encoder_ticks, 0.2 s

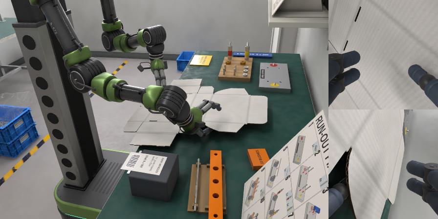R joints 16 17 76 28 -83 -78, 653 -198 862, 48 81 -34, 12 32 94, 56, tips 0 -37 145, 12 35 146, -12 35 146. L joints -33 -4 115 1 -109 -31, 414 -53 865, 29 -60 -74, -32 67 -67, 57, tips 0 39 146, 12 -35 147, -12 -35 147. Torso joints 630. Base. Camera 780 -1059 1417, -29 81 -51, 95 30 -7
2227,2241,2914,2371,1106,1162,56,0,-37,145,12,35,146,-12,35,146,1678,1999,3352,2062,813,1691,57,0,39,146,12,-35,147,-12,-35,147,630,0,0,2048

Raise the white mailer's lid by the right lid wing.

2229,2237,2926,2374,1106,1153,55,0,-36,146,12,36,146,-12,36,146,1758,2071,3267,2067,821,1506,56,0,37,146,12,-35,147,-12,-35,147,630,0,0,2048
